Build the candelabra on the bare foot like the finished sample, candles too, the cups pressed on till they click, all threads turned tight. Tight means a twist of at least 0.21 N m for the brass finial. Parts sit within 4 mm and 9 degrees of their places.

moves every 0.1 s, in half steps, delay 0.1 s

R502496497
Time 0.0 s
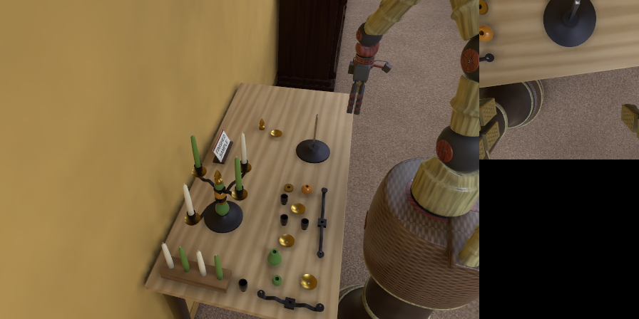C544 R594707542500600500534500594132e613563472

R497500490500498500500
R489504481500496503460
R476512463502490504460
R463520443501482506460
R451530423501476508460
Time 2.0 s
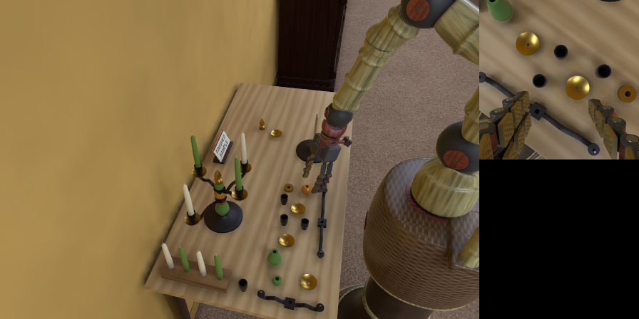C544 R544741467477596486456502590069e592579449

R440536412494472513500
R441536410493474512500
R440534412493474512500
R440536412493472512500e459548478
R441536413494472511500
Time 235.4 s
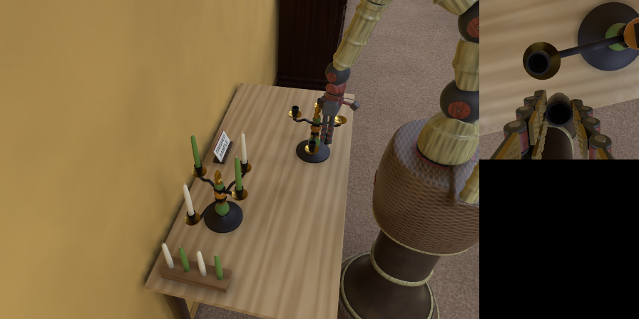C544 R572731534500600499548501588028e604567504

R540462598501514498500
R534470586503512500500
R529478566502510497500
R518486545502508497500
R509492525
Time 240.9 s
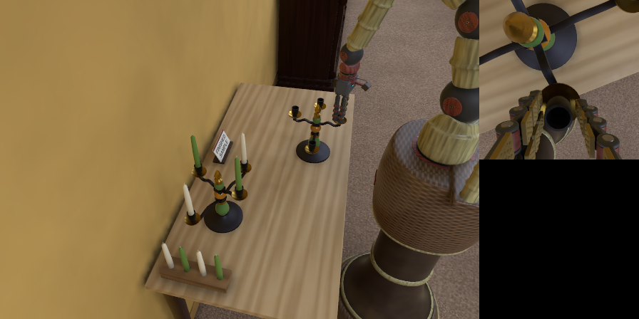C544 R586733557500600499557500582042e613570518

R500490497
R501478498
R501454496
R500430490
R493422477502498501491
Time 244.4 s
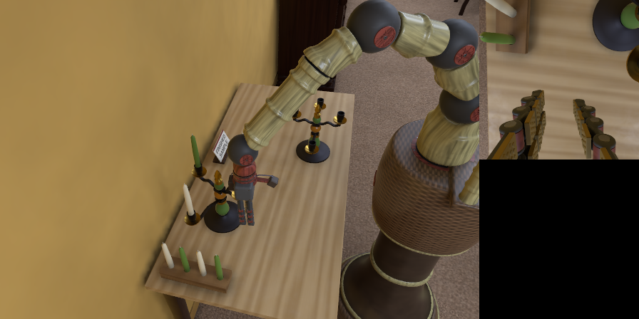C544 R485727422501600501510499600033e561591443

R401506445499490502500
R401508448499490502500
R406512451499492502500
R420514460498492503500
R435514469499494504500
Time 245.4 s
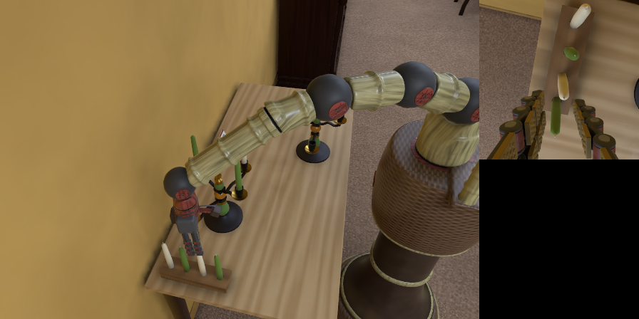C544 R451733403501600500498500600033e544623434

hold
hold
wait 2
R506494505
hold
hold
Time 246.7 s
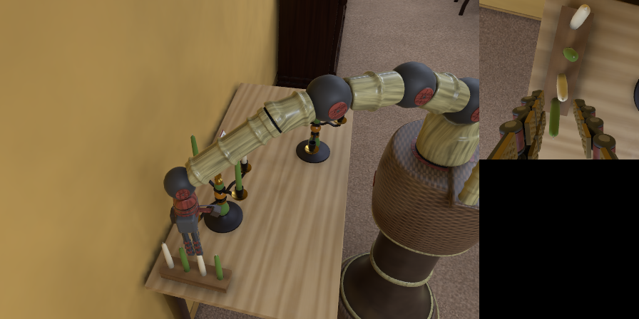C544 R451736405500600500498500600033e544625434

R504562508
R503564502
R504558501
R504544501500500503479
R504522501
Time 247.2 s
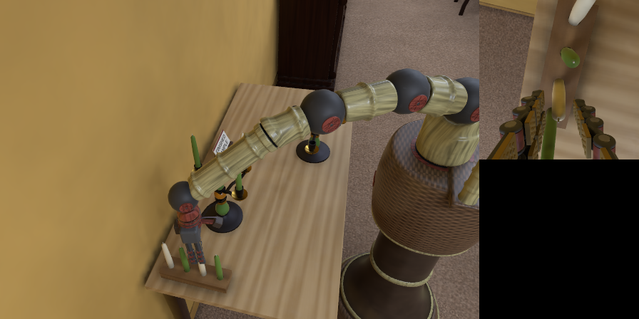C544 R450751405501600500498500600033e541636434

R506508502
R504498501
hold
hold
hold
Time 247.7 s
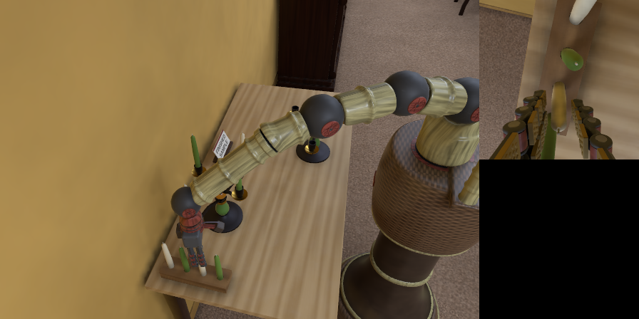C544 R451754405500600500498500600022e541636434

hold
hold
R503482502
R505466504
R505436504
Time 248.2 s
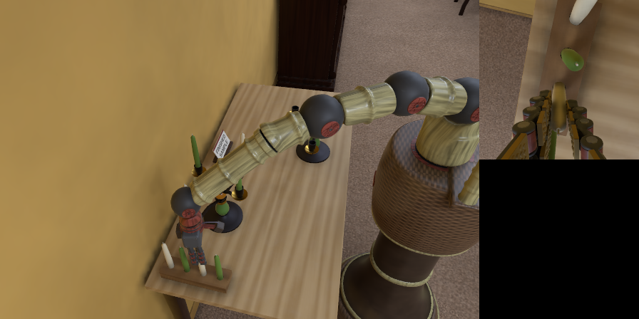C544 R450753405500600500498500600016e542634434

R512416507498502499500
R528408517
R546416531501504498500
R567430548501506498500
R578440559501508498500
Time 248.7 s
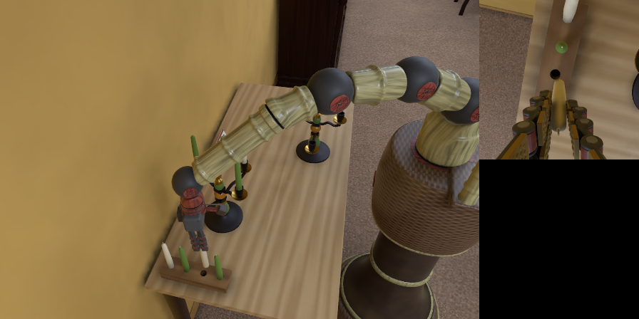C544 R458732411499600500501500600016e548611438

R586448565501508498500
R585450570501508498500
R585450570500510497500
R584450571500510497500
R581450571501508498500
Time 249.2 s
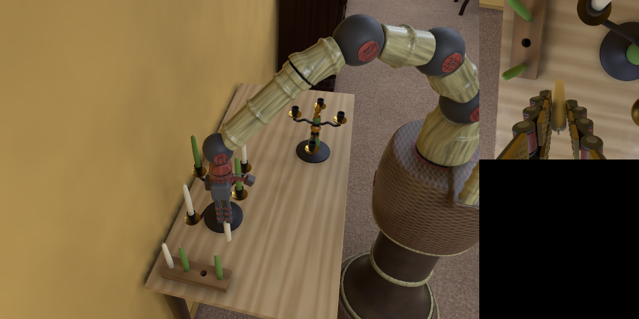C544 R479720429499600499509501600016e563587448

R582454574501508498500
R582458577501510498500
R581462581501510498500
R580468583501508496500
R577470586500510497500
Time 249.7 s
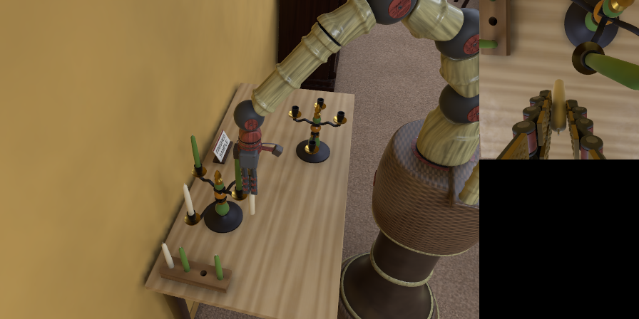C544 R498711447499600499516501599016e579571459

R576472588501510498500
R578472589501510498500
R575472589501510498500
R572474592501510498500
R571474594501510498500
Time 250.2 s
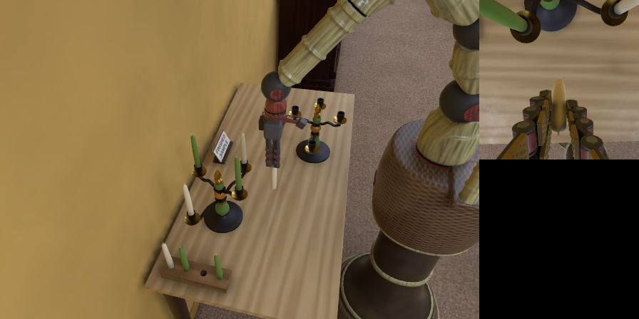C544 R516704470499600499525501597016e594561469

R567474596502510497500
R566472598502508497500
R563472598501508498500
R562472599503510500500
R561472601503510500500
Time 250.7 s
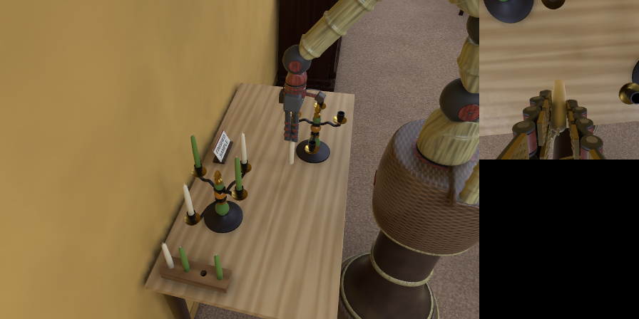C544 R534697497499600499534501594016e607555477

R559472603501510498500
R555474604501510498500
R551474606501510498500
R551474606503510500500
R548472607503510500500
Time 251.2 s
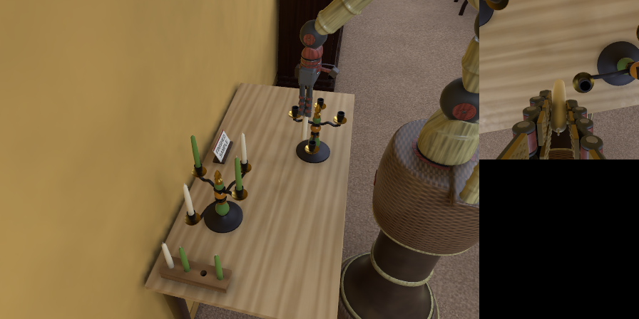C544 R546692520499600498541502591016e615553484

R547472608502510497500
R544472609502510497500
R542474609501508498500
R540476611503508500500
R537480611503510500500
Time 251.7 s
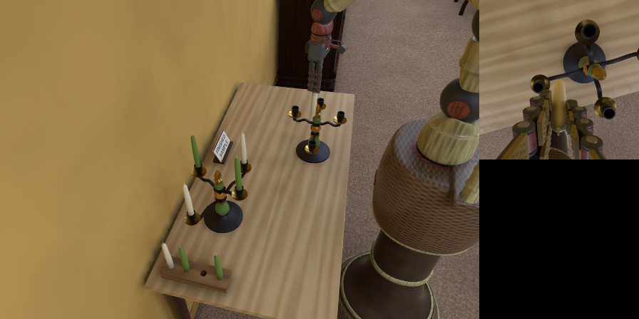C544 R556686548500600498549502587016e618553493

R536492610503510500500
R533510607501508498500
R528534601501508498500
R524552595503508500500
R523564587503508500500
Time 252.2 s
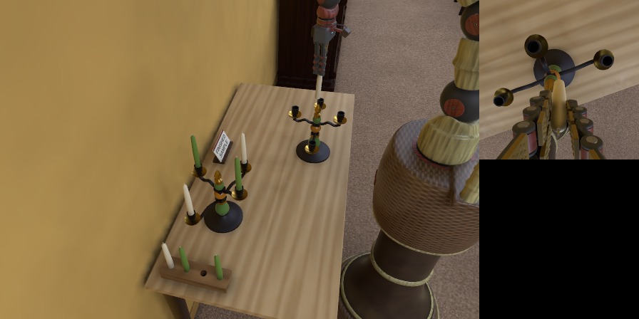C544 R564689575500600498556502583016e615560510

R521566577503506500500
R518558565503504500500
R513546551503504500500
R508528535
R505516519503502500500
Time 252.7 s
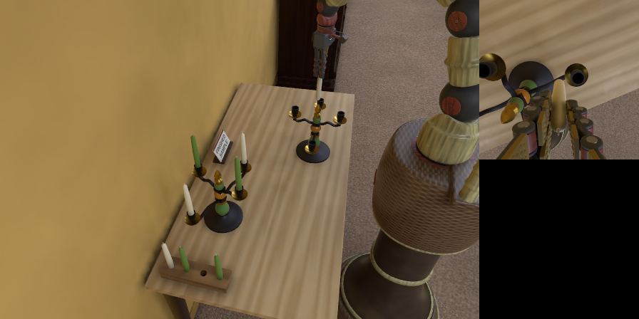C544 R568704593500600499560501580016e611570524

hold
hold
hold
hold
hold
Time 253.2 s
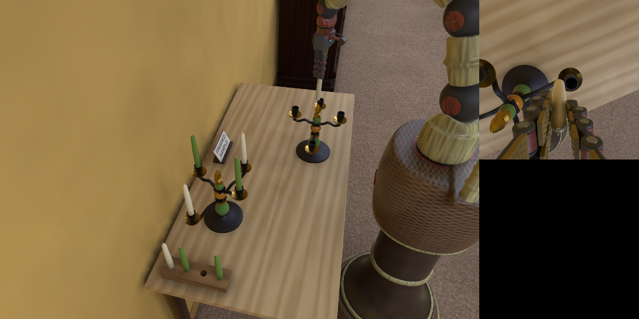C544 R568705595500600500560500580016e611571524

hold
R501496496
R499496494
hold
R499496494
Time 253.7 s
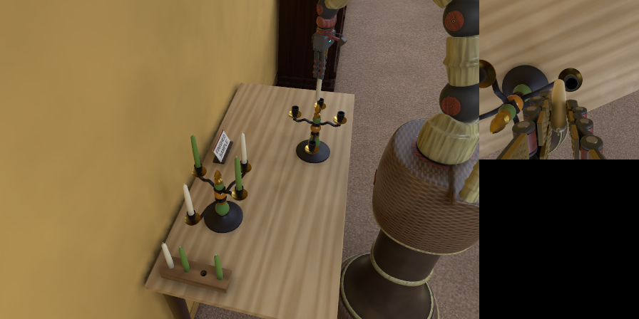C544 R568705594500600500560500580016e611571524

hold
hold
R511498506
R520498513
R524500519
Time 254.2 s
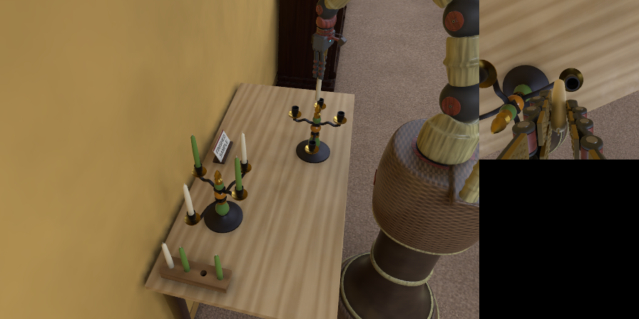C544 R568705595500600500560500580016e612571525

R522500517
R517502511
R509504505
R504512498
R502520497
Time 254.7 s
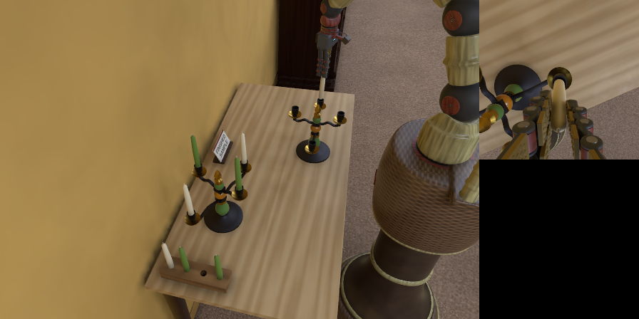C544 R572708599500600500560500580016e612573528

R501528496
R501530498
R501524498
R501514498
hold
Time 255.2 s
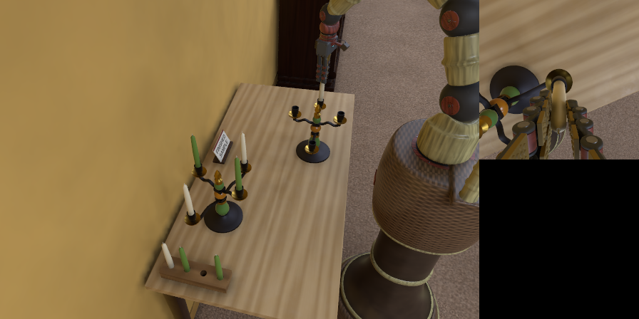C544 R572714599500600500560500580016e611576530

R502498494
hold
hold
R501498498500500500515
hold
hold
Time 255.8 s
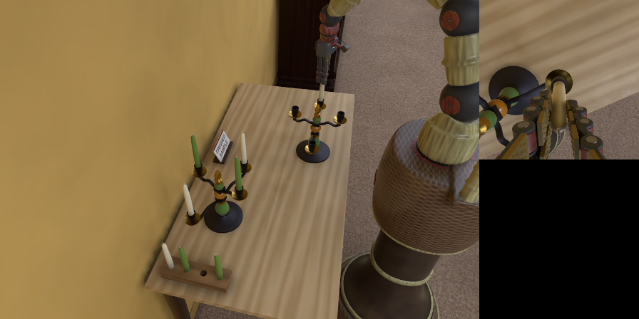C544 R572715599500600500560500580016e611576530

hold
hold
R501496496
R501492496
R501480496
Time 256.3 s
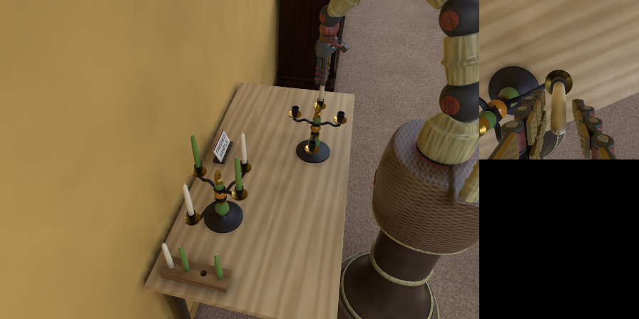C544 R572715599500600500560500580031e611576530

R501462498
R501432498
R499406494
R493398479500498500500
R484412459500496500503
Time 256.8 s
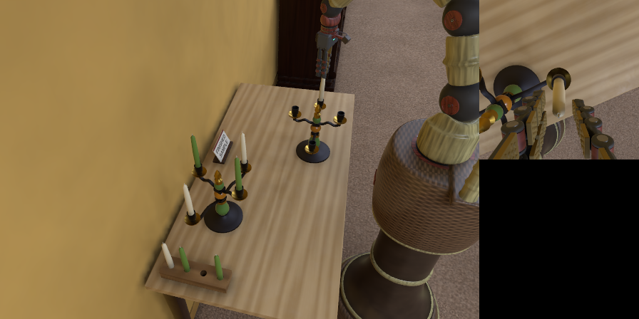C544 R572700599500600500560500580031e614568523

R468442434500494500500
R454472410498492499500
R447496392498490499500
R445504386499490502500
R447506382499488502500
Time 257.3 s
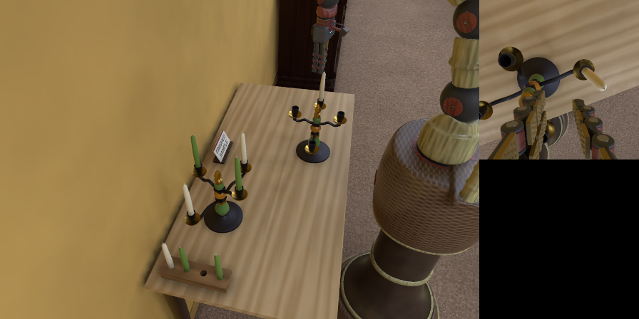C544 R562691578500600501554499584034e613560508

R450508379497488500500
R450508379497490500500
R449508381499490502500
R449508381499488502500
R449508381499488502500
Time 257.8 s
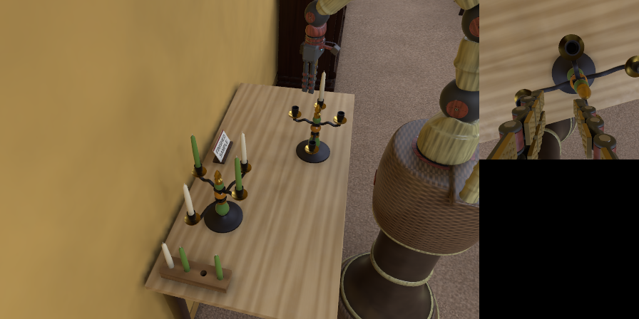C544 R548694545500600501545499589034e610557494

R449508381497488500500
R450508382497490500500
R449508384497490500500
R449508381499488502500
R449510381499488502500
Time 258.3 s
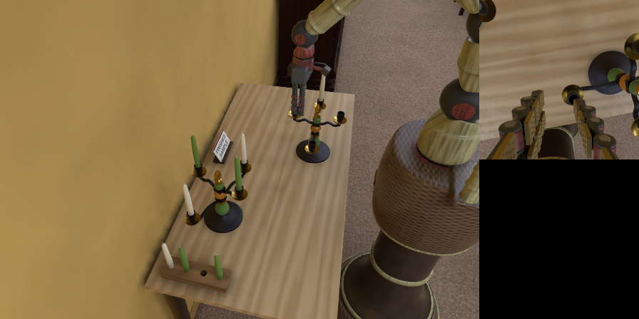C544 R535697514501600501536499593034e606557483

R447508382498488503500
R445508386496490502500
R445508386497490500500
R444510387497488500500
R444508387496488502500
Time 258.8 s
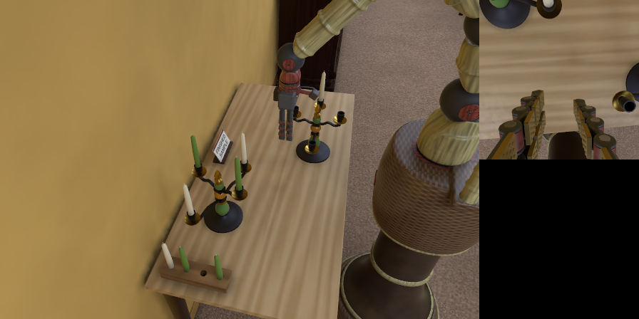C544 R522699487501600501528499596034e597559473

R443508389496488502500
R440508389499488502500
R438508391499490502500
R436510391499490502500
R433510394496488502500
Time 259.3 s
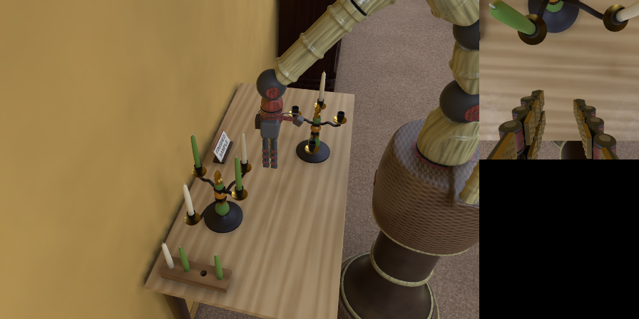C544 R507702457501600501518499598034e586566461

R432516396496488502500
R435528401499490502500
R435542405499490502500
R435554411499490502500
R434564415498490503500
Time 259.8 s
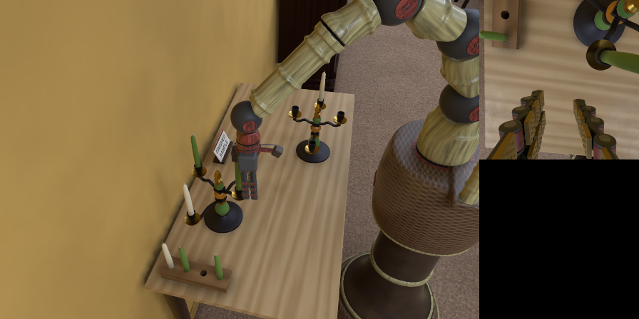C544 R490710431501600501508499600034e570579448

R435568418498490503500
R435566421498492503500
R436564427499492502500
R439558432498492503500
R450548448498494503500
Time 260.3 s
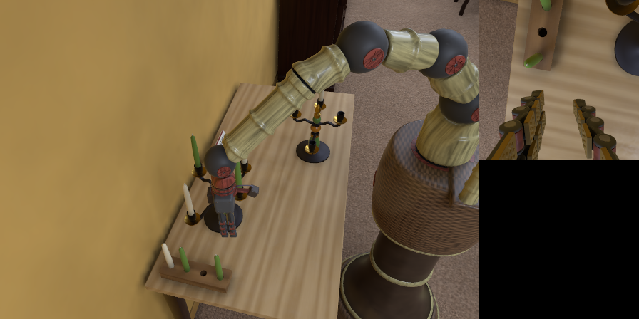C544 R473727409501600501500499600034e555601436

R462536460498496503500
R476522476499496502500
R487510487
R495502496
hold
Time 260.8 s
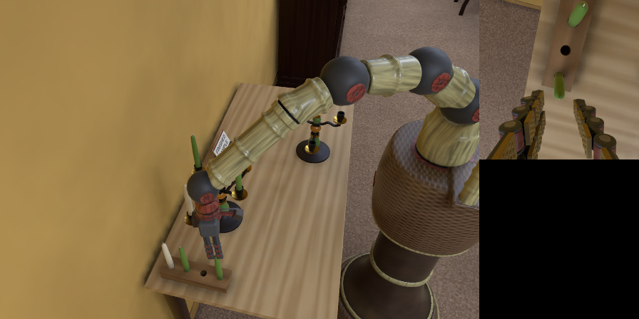C544 R466735401501600500497500600034e551611432

hold
hold
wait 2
R505496504
hold
hold
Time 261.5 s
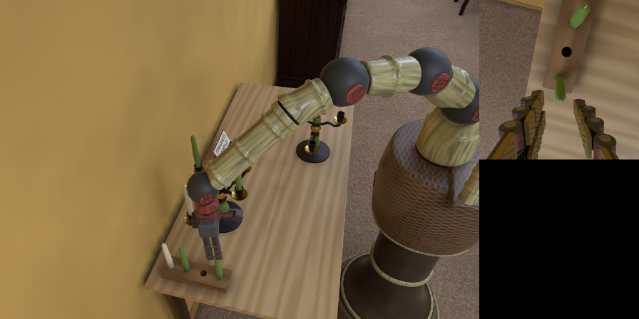C544 R466735401500600500497500600034e551611432

hold
R503502502
R503512502
R503530502
R503546502
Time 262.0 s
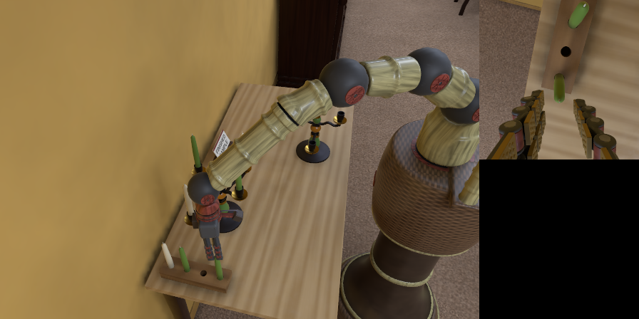C544 R465738401500600500497500600034e550613432

R503560502
R503560502
R504550501
R504536501499500502478
R504518501
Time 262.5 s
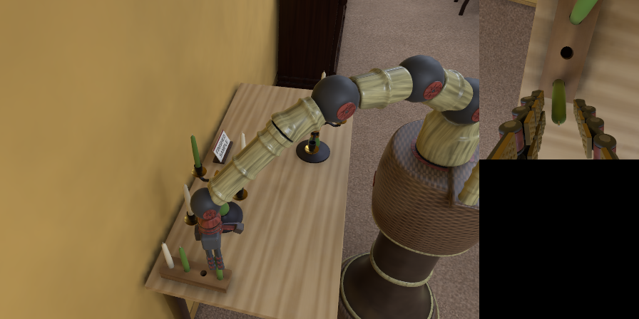C544 R465752401501600500497500600034e547623431

R503510502
R503500502
hold
hold
hold
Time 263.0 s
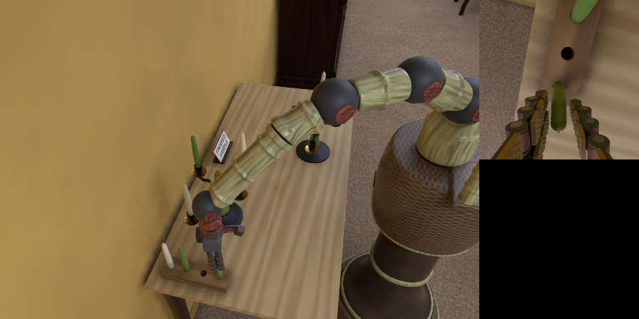C544 R465754402500600500497500600017e547624431

hold
hold
R502482501
R503466502
R505438504
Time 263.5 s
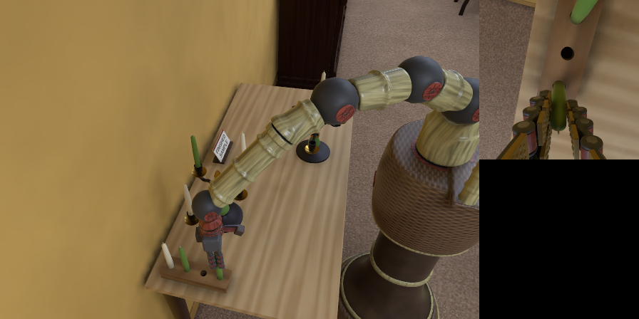C544 R465751402500600500497500600016e548622432

R511420509
R520412523500504500500
R536422541500506500500
R553438565500508500500
R565452579501508498500
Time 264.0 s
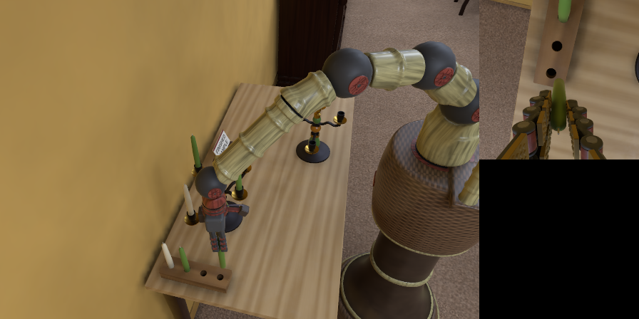C544 R472733410499600499501501600016e555602437

R570460586501510498500
R572464587501510498500
R573464585501512498500
R574464587500512497500
R573464588501510498500
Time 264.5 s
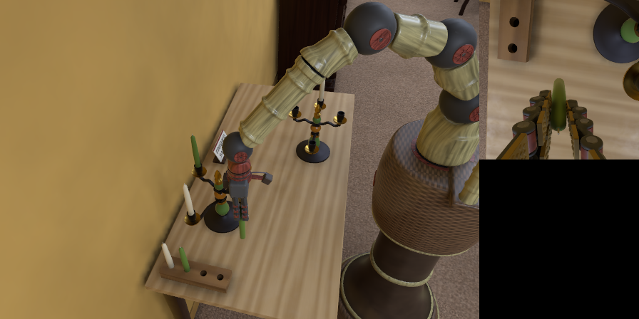C544 R491724434499600499511501599016e567584449

R572468590501510498500
R572470590501510498500
R573472588501510498500
R575472589501510498500
R575474589502512497500
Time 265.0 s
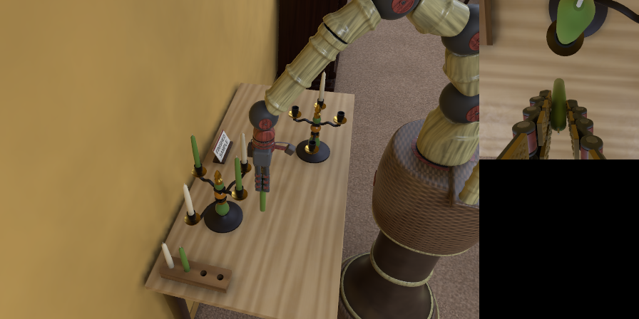C544 R507717455499600499519501598016e580572461

R574474591501512498500
R574474591501510498500
R574474591501510498500
R572474590501510498500
R574474591501512498500
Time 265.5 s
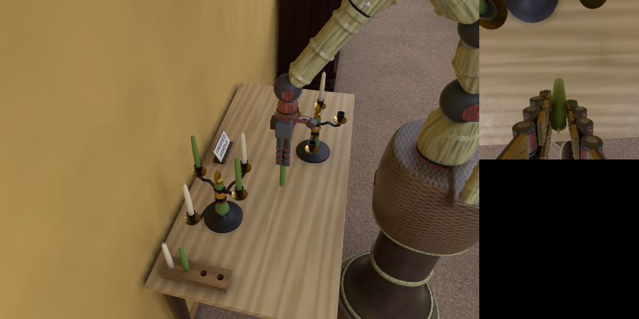C544 R525712478499600499529501596016e594563472

R574474591501512498500
R575474589502510497500
R575474589502510497500
R574474591501510498500
R574474591501512498500
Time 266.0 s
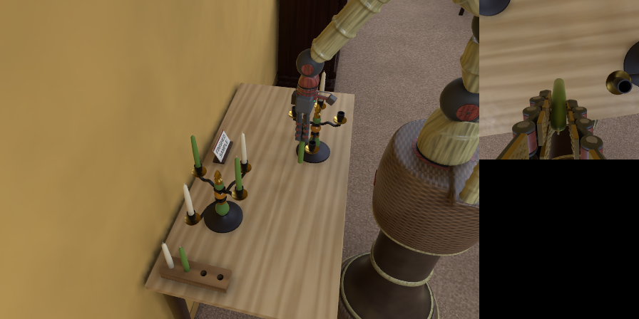C544 R545705504499600499539501592016e608557479

R574474591501512498500
R574474591503510500500
R572474592503510500500
R574474591502512497500
R572474592502512497500
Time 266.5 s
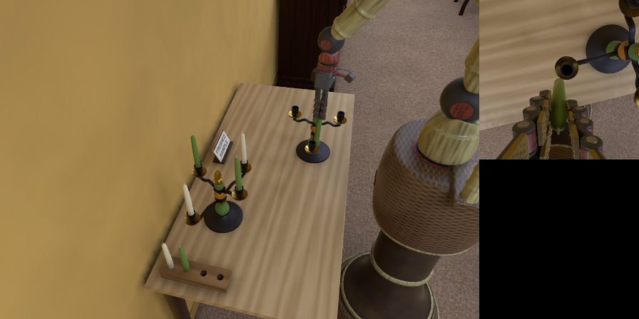C544 R563699527499600499548501588016e620554484

R571474591502510497500
R569474587501510498500
R565476582501510498500
R557480570501508498500
R545482556502506497500
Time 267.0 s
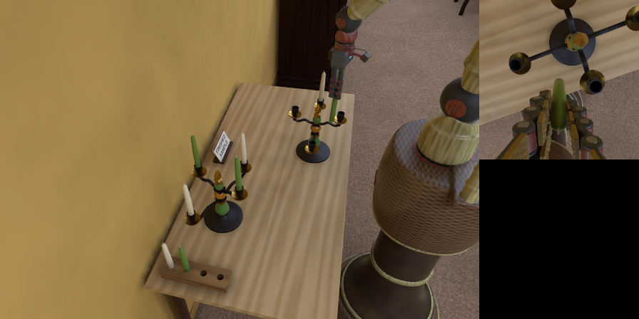C544 R578694546499600499555502584016e627552489

R528486535504504498500
R515492520503502500500
R508496506
hold
hold
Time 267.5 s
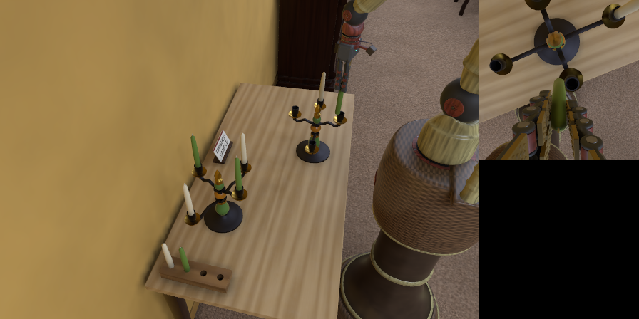C544 R582693552500600500556500583016e628552491

hold
R501496498
hold
R501496496
hold
Re490494513
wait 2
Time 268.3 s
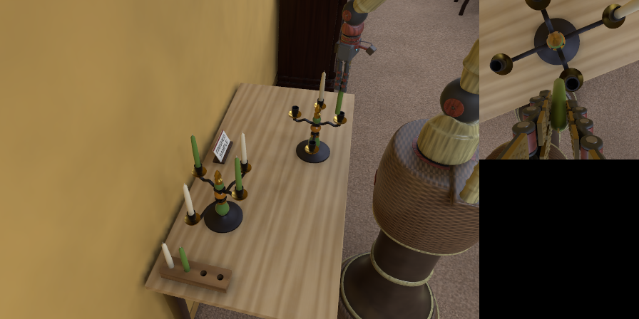C544 R582693551500600500556500583016e627552491

R509498505
R519498512
R525500517
R525502520
R517504514
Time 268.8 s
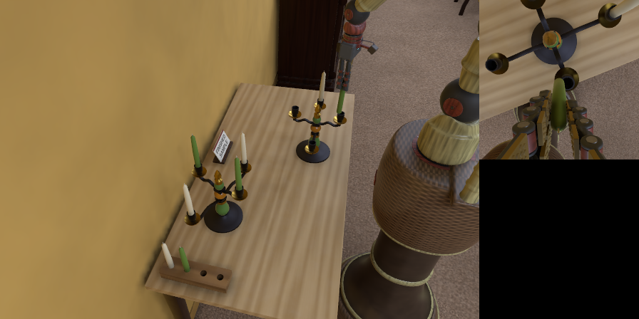C544 R585693554499600500556501583016e628552493

R511506506
R504514501
R502520497
R501528496
R501528498
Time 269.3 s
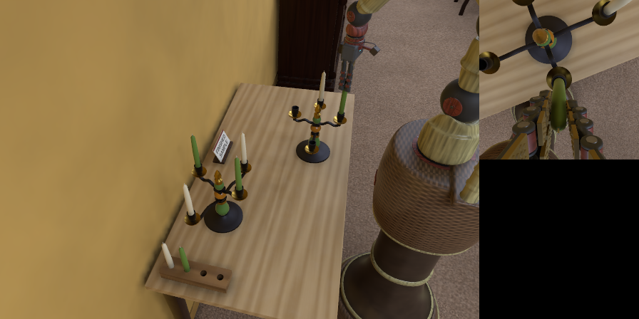C544 R587698556500600500556500583016e627554496

R502524497
R502514497
R502506497
hold
hold
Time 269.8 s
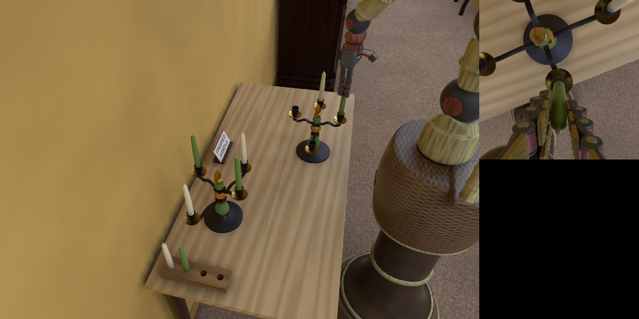C544 R587703556500600500556500583016e625555498

R501498496500500500515
hold
hold
hold
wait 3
R501498498
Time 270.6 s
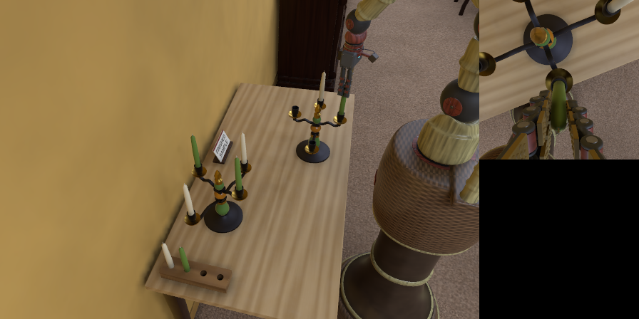C544 R587703556500600500556500583022e625555498

hold
hold
R501492498
R502488497
R502478497
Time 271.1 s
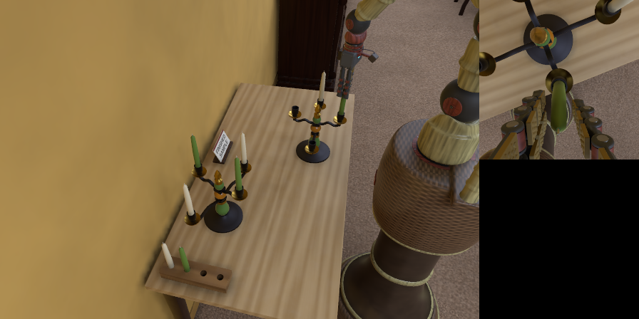C544 R587702556500600500556500583031e625555498

R501466496
R500454497
R501448496
R501444498
R502444497
